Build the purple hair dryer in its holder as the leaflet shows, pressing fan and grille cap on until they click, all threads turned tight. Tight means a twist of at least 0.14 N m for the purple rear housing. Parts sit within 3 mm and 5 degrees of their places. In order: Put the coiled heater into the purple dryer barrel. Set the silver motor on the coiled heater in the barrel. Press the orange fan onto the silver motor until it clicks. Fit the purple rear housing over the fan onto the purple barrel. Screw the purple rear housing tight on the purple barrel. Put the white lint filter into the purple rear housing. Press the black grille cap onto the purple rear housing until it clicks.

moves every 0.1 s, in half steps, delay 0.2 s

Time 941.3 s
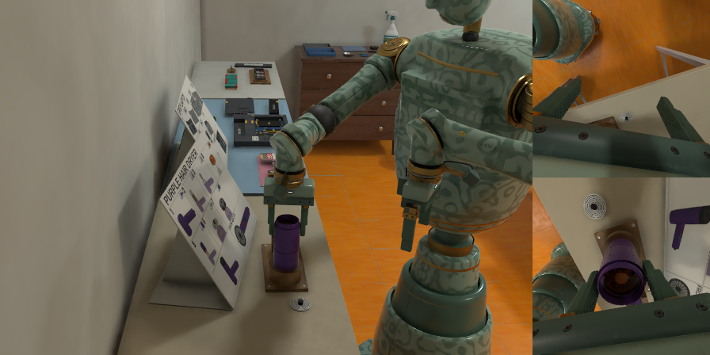C525 R511664531499600499400499502057e532619599 L576643496501600500451501413110e637592459

R500506500500524500496
R500508500500550500500
R500508500500580500500
R500508500500598500500
R500508500498604500500
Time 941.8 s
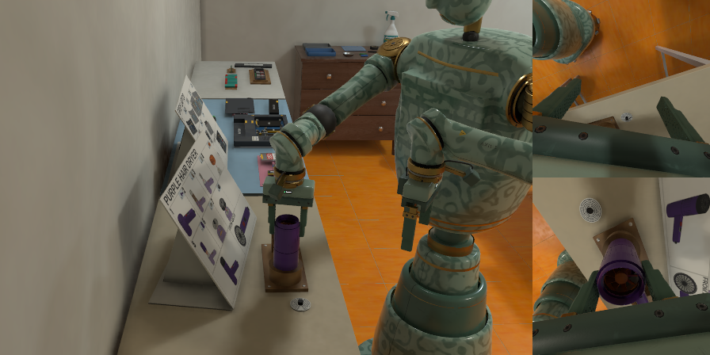C525 R511664531499600500402499520058e532619599 L576642496501600500451500413110e637592459

R500508500498606500500
R500506500500606498500
R500506500500606498500
R500506502498604498500
R500506502498604498500
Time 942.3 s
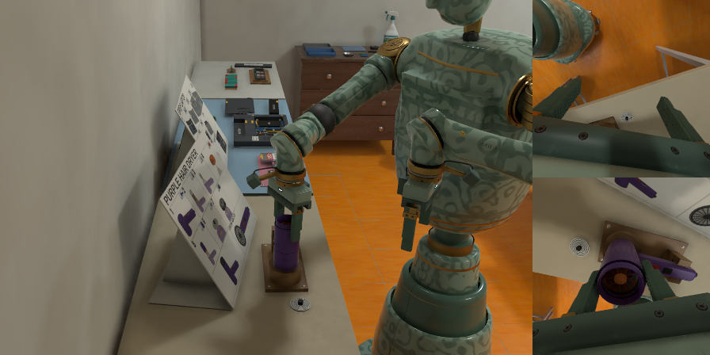C525 R511664531499600500456500590058e532618599 L576642496501600500451500413110e637592459

R500506500498606498500
R502506500498606498500
R502506500498606498500
R500506500496606499500
R500506500496606499500e503510504
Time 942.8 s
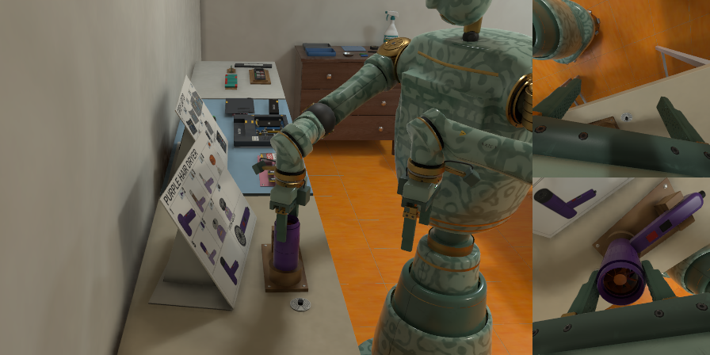C525 R511664531499600500547500588058e532618599 L576642496501600500451500413110e637592459

R500506500498606500500
R500506500498606500500
R500506502498606500500
R500506502498604500500
R500506502498606500500
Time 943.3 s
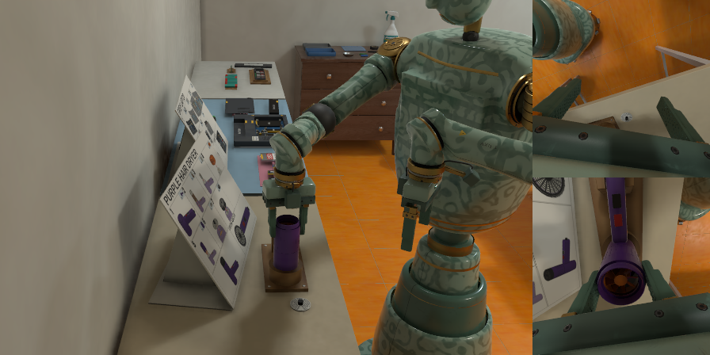C525 R511664531499600500599501512058e532618599 L576642496501600500451500413110e637592459

R500506502500606500500
R500506500500606500500
R500504502500606500500
R500504502498596498500
R500504502498580498500
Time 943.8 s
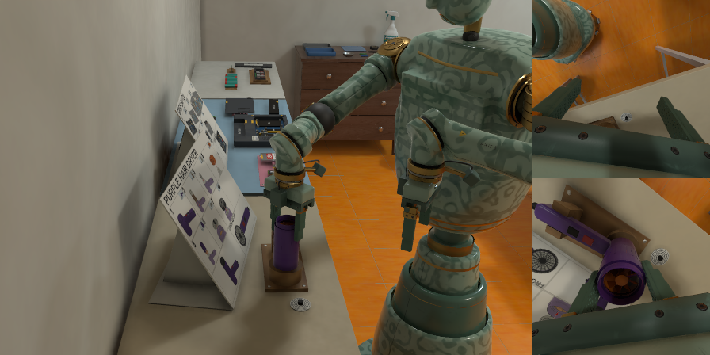C525 R511664531499600500575501433058e531618599 L576642496501600500451500413110e637592459

R502504500500556500500
R502504500500528500500
hold
hold
R500504500498506498516
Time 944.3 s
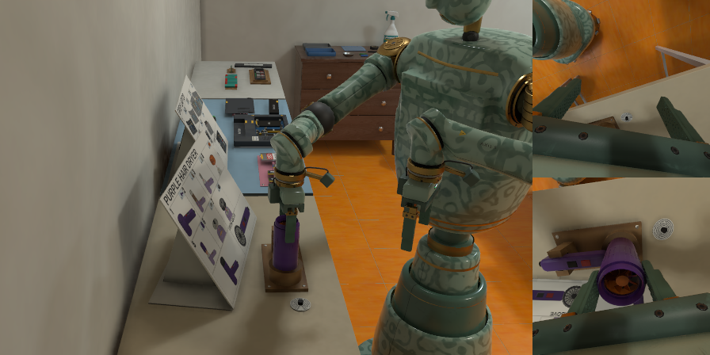C525 R511664531498600500517500401058e531617600 L576642496501600500451500413110e637592459

hold
R502504500
hold
R502494500 L498502502500502500492
R500474502 L481514505500510500500
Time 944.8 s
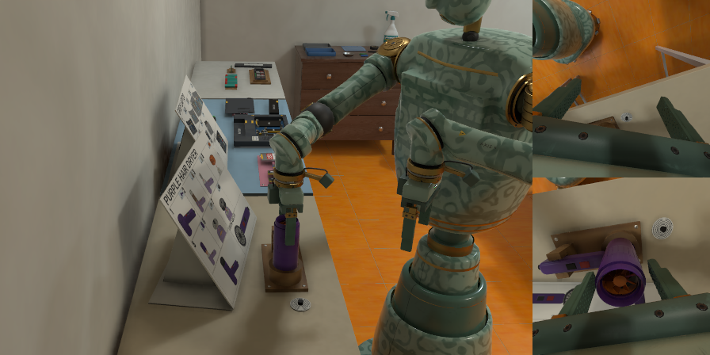C525 R511665531499600499515499401074e531618600 L576643496501600500451501413110e637592459

R500450502 L457530509500518500481
R497426509 L434546515500526500500
R495416521502496500500 L418556517498532500486
R486444553502488500500 L412562518498536502500
R477482585502482500503e464512575 L410564519498538502487
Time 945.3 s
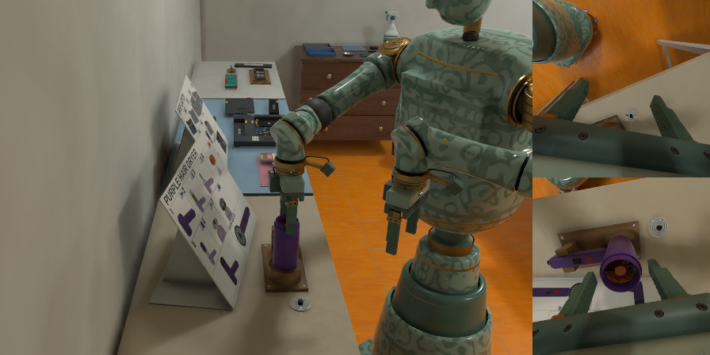C525 R511655531499600499514499401074e529614601 L567648497501600501441501419089e629597461

R470508604502480500500e467530595 L408564521500538502500
R471516606502480500500e473528598 L408562521498538502486
R471518606502478498500e476516603 L408564519498538502500
R473516606502478498500e481506604 L408564519498538502488
R473516606502478500500e490510601 L412564518498538502500
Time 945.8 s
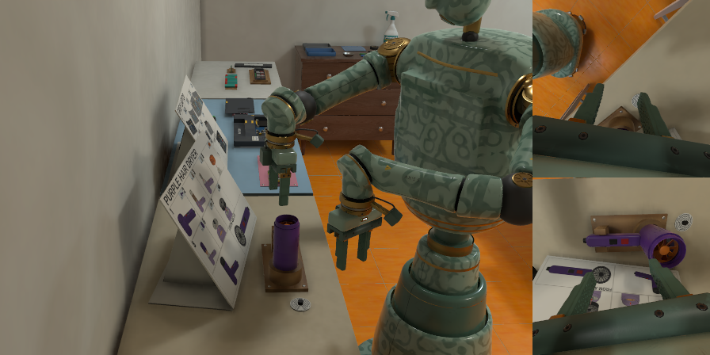C525 R505649551498600499528500404077e520616619 L543665502501600500418501443048e609609473

R473516606502478500503 L417562516499534504500
R472518604502478498500 L445558511499524504500
R472518604502480498500 L472550505498512502500
R473516606500480500500e520518586 L490530502
R473516606500478500500e525520581 L496510501498502502497
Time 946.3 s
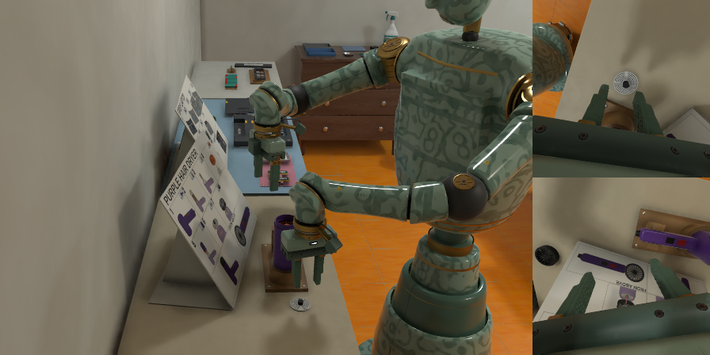C525 R497654579499600499547500412080e518619645 L522682506501600500405501470036e592618492

R472518604502478500500e527514577 L500500500
R472520600502478500503e528512570
R467528595502476502500e532518558
R462540589502472502500e535524543
R458554576500472500500e534532523
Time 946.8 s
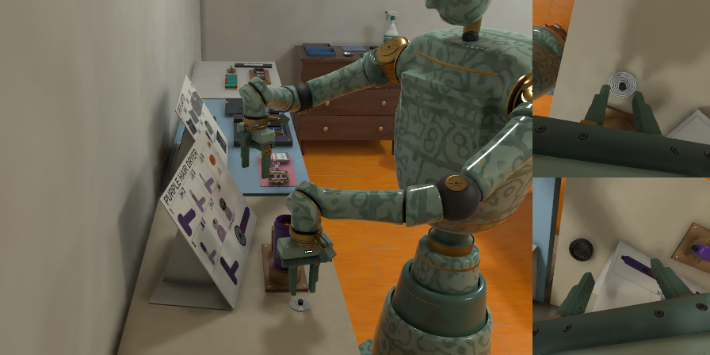C525 R490658603499600499562500421081e524623667 L521686507500600499404500472033e591620494

R457566562500476500500
R460574539500484502500
R467576522502492502500
R479568509
R490552502
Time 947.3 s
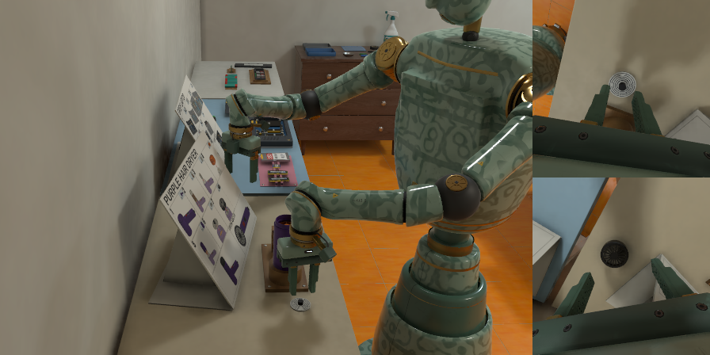C525 R479673624500600499579500438083e532631672 L521686507500600499404500472033e591620494

R498530498
hold
hold
hold
hold
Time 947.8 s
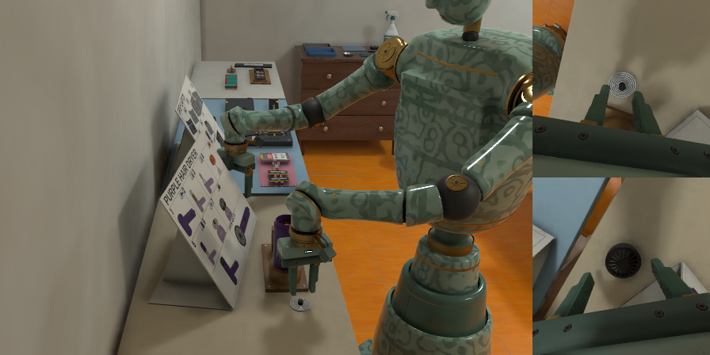C525 R476684626500600501579501439083e534635668 L521686507500600499404500472033e591620494

hold
hold
R502498498
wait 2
R500498500
hold
L500508500502500500500
L498522500
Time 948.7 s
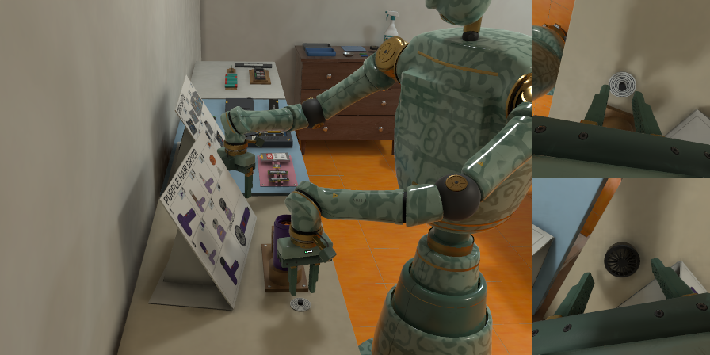C525 R476684625499600501579501439083e534635668 L521686507500600499404500472033e591620494

L498534500502500500500
L498536502
L500526500
L500512500500500502500
hold
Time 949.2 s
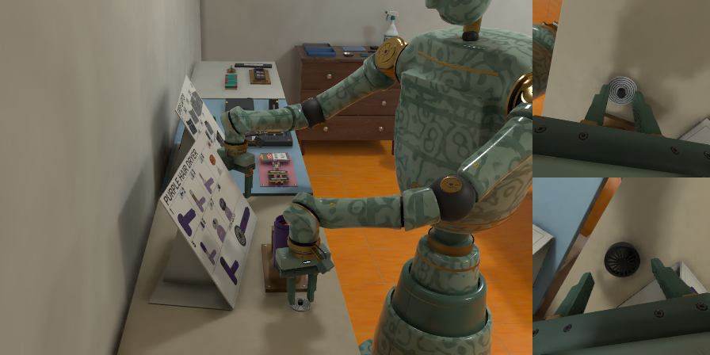C525 R476684625499600501579501439083e534635668 L520693507501600501404501472033e590622498

hold
hold
hold
L502498500500500500467
hold
hold
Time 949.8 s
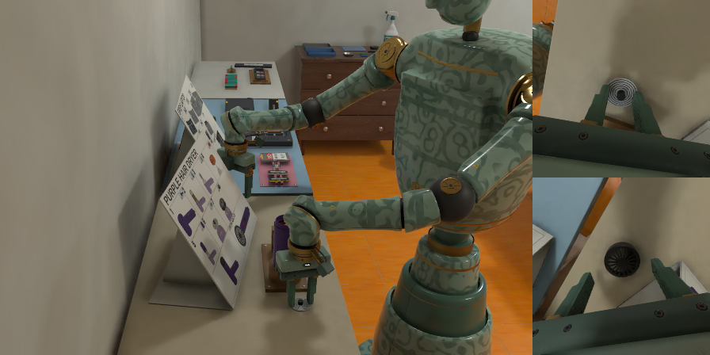C525 R476684625499600501579501439083e534635668 L520694507500600501404500472033e590623498

hold
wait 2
L500474502
L500446502
L500416500
L500398500
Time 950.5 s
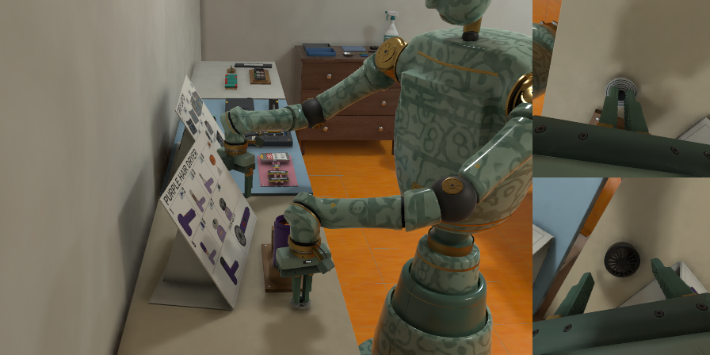C525 R476684625499600501579501439083e534635668 L520692507500600501404500472010e590622497

L500388500
L500386502
L501388504502498498500
L498392512
L488408538
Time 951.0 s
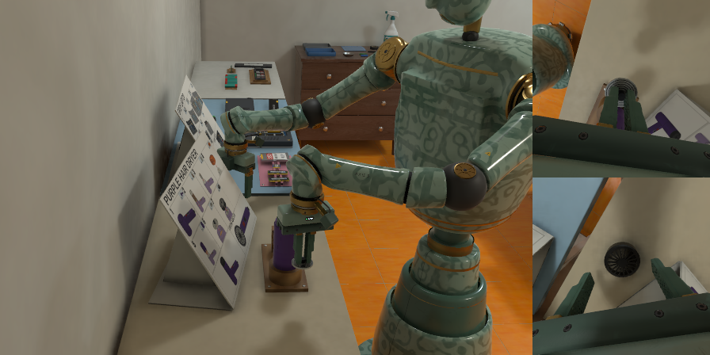C525 R476684625499600501579501439083e534635668 L520663507499600501404500472010e591611489

L479432568500496500500
L472464592
L471492594500496500500
L478512575500496500500
L485518547
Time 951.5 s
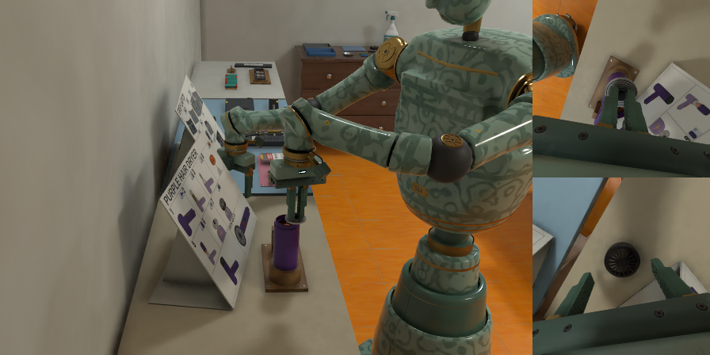C525 R476684625499600501579501439083e534635668 L515646522500600501405500470010e583599494

L493514521
hold
hold
hold
hold
L500508502
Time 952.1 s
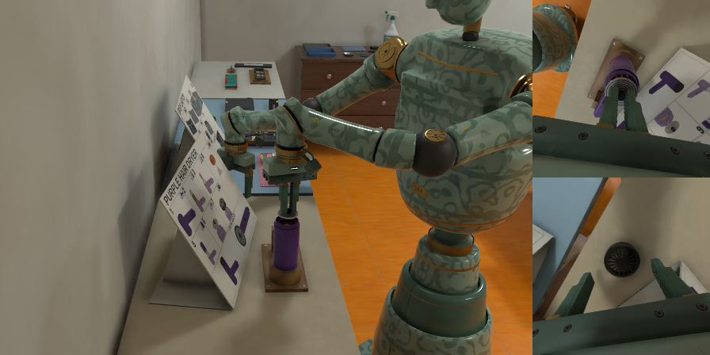C525 R476684625499600501579501439083e534635668 L512649531500600501405500468010e579600503

L498516502
L498522502
L500524500
L502524500
L502520500
L502516500
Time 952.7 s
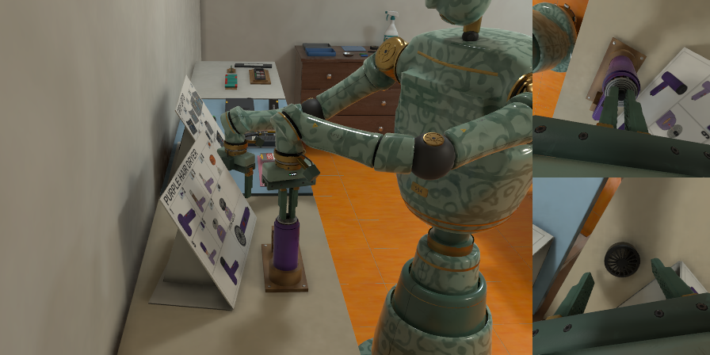C525 R476684625499600501579501439083e534635668 L512653531500600501405501468010e579603504

hold
hold
R502520500
R502542500
R502550500
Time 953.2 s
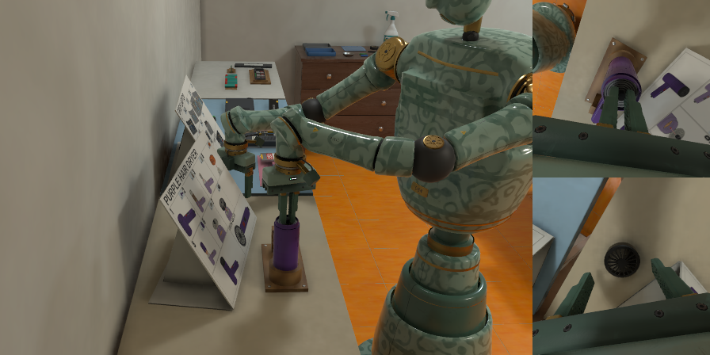C525 R476684625499600501579501439083e534635668 L512655531500600501405500468010e579604504

R502544500
R502526500e511514494
hold
hold
hold
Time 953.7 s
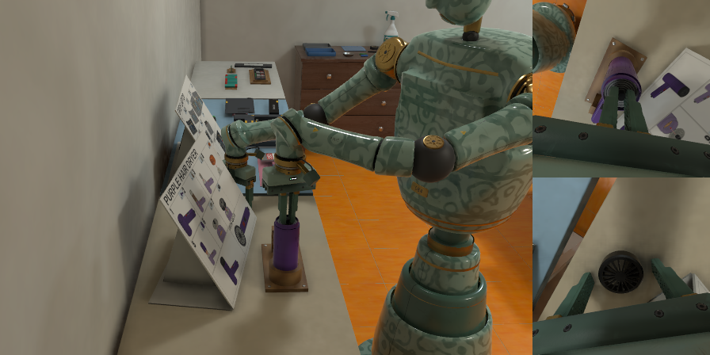C525 R476695625499600500579501439083e536639666 L512655531500600501405500468010e579604504

R500500500500500500466 L502508500500500498510
L502508500500500498509
hold
L500504500
hold
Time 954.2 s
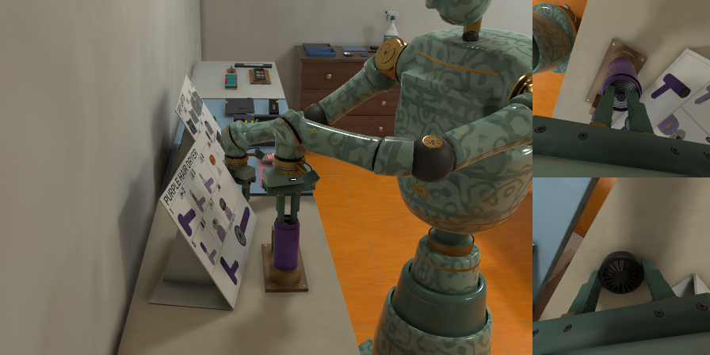C525 R476695625499600500579501439058e536639666 L512656531501600501405501468020e579604504

hold
R500474500 L502478500
R502448500 L505454495502500500508
R508424499 L528452473
R519412495 L554472449500500500511
R533412491 L571494428
R544420487 L578510420500500500510
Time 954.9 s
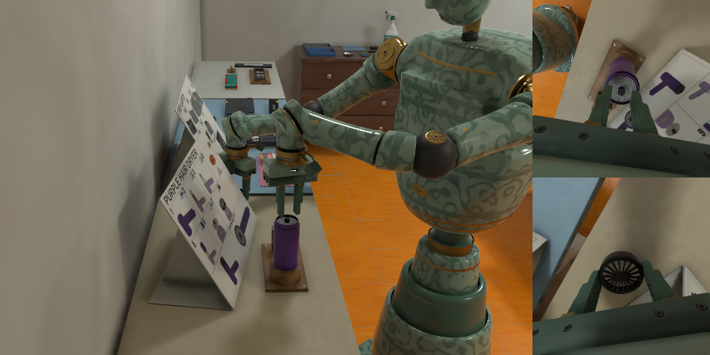C525 R477685625499600500579501439058e535637668 L514649529501600501405501468028e580601500

R548426474 L580518420
R550430457 L580520422500500498510
R546442436e470472481 L580518420
R539454417e466482455 L582520418500500498509
R533468403e463488435 L580518418
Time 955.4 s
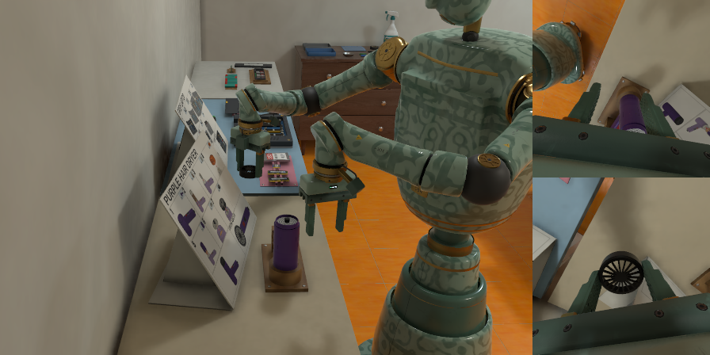C525 R487665619498600500579502439058e530627675 L534651509500600501405500468058e598604478

R528476398e466490427 L577518423500500500505
R526480397e467482424 L563514439
R524480397e469474422 L546510456
R524480399e475478419 L525504478
R524480399e484484411 L509502492
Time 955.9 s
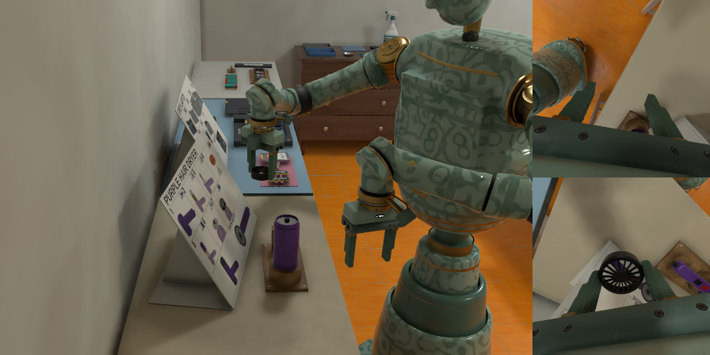C525 R496656594499600501579501439058e521622658 L553655490499600500405500468072e621606466

R526480398e491486408
R526480398e497484405
R526480398e503484404
R526480398e511482403
R526480397e518482402
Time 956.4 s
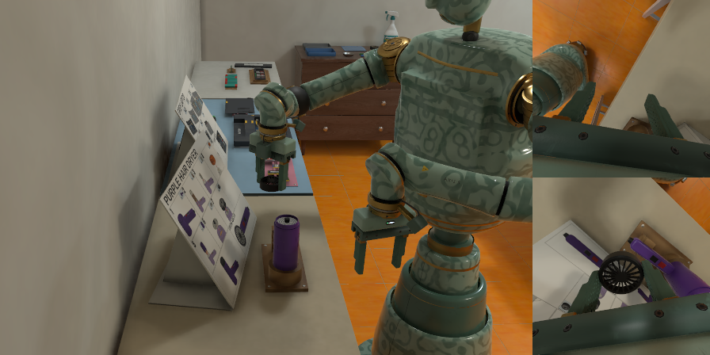C525 R502651567499600500579501439058e517617635 L556656487500600500405500468072e625606465

R524482399e526480400
R524484399e535478401
R523486405e540478408
R518506434
R508524464
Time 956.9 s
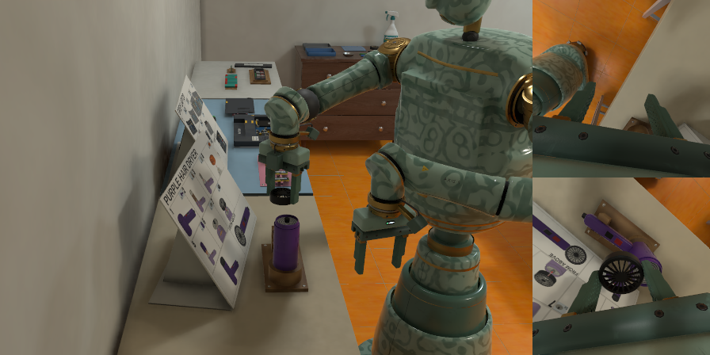C525 R509647540500600501579501439058e523611608 L556656487500600500405500468072e625606465

R502524488
hold
hold
hold
hold
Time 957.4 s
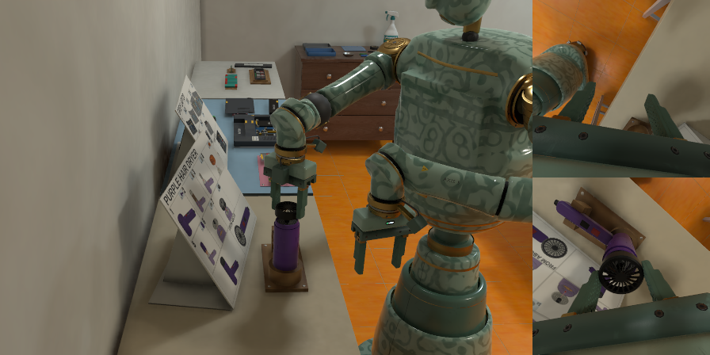C525 R511650531499600500579501439058e529611599 L556656487500600500405500468072e625606465

hold
R500500502
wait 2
R500498502
hold
R500500502
R500508502
R498518502
R498522502
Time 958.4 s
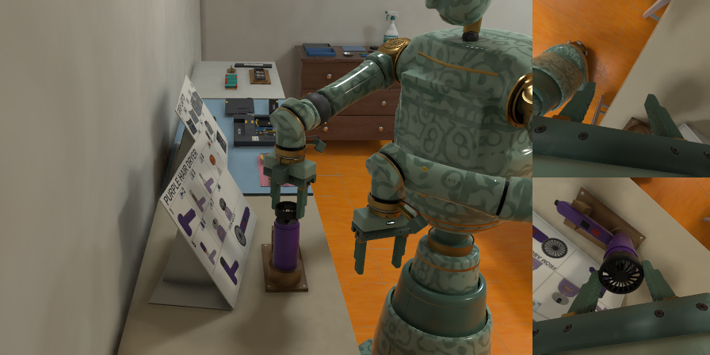C525 R511650531499600500579501439058e528611599 L556656487500600500405500468072e625606465

R500524502
R502522500
R502522500
R500522500
R500524502
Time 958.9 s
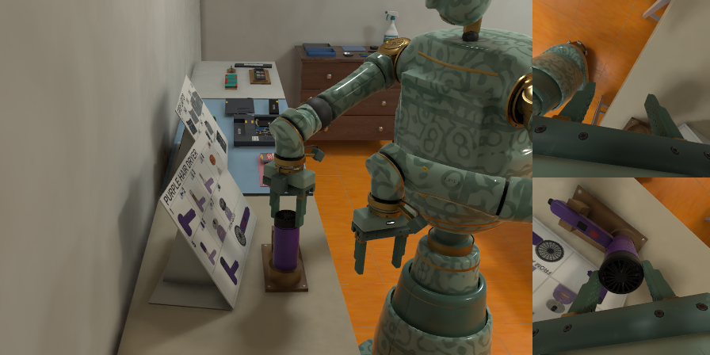C525 R511655531499600500579500439058e529614600 L556656487500600500405500468072e625606465

R500526502
hold
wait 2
R500512502
R500504502502500498518
R500502502
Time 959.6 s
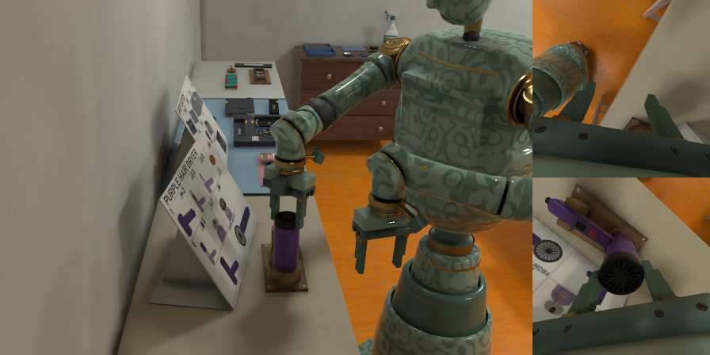C525 R511657531499600499579501439058e530615600 L557656487500600500405500468072e625607465

R500500502500500500500
R502496502
R502494502
R500480500
R500460502
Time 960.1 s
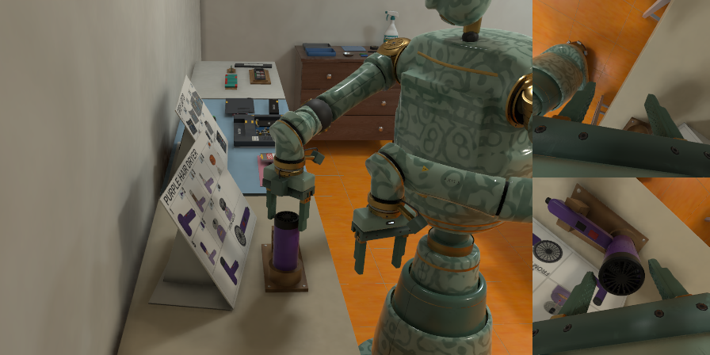C525 R511657531499600500579500439076e530615600 L556656487500600500405500468072e625606464

R505440505
R510428513
R519428527
R527442542e462460543
R527460542e466466542
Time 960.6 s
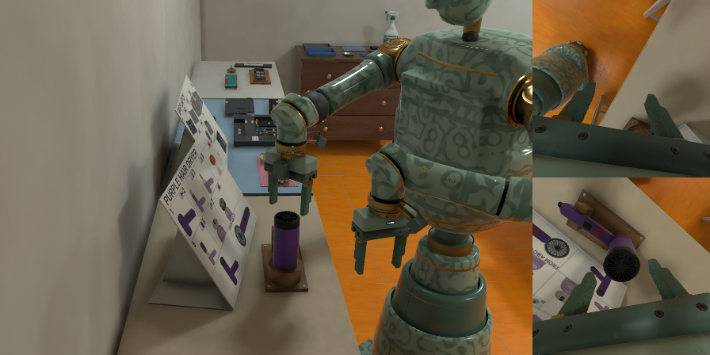C525 R512646532499600499579500439076e526609601 L556656487500600500405500468072e625606465

R524474533
R513488518
hold
hold
hold
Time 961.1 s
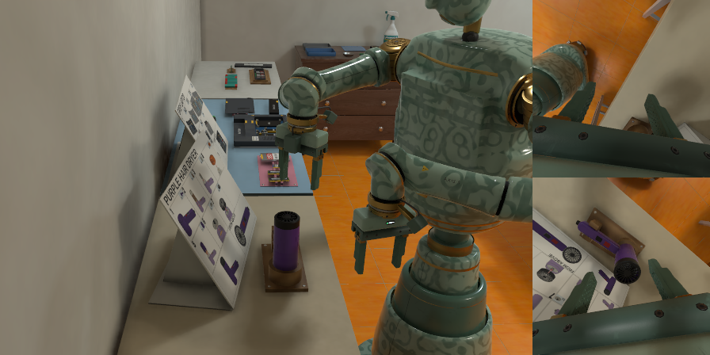C525 R517636540499600499579500439076e519602610 L556656487500600500405500468072e625607465

hold
R502500500
hold
hold
hold
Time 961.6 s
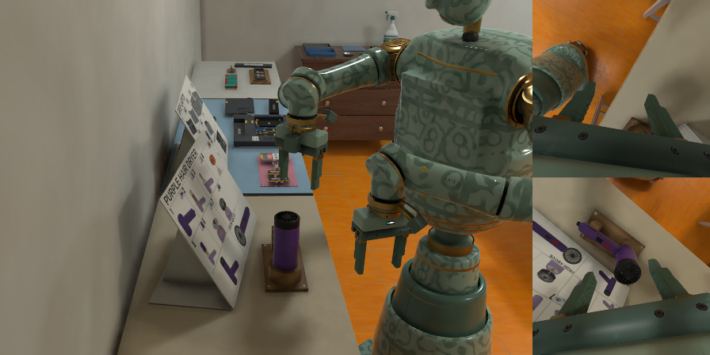C525 R517636540499600499579500439076e519602610 L556656487500600500405500468072e625607464

hold
hold
hold
hold
hold
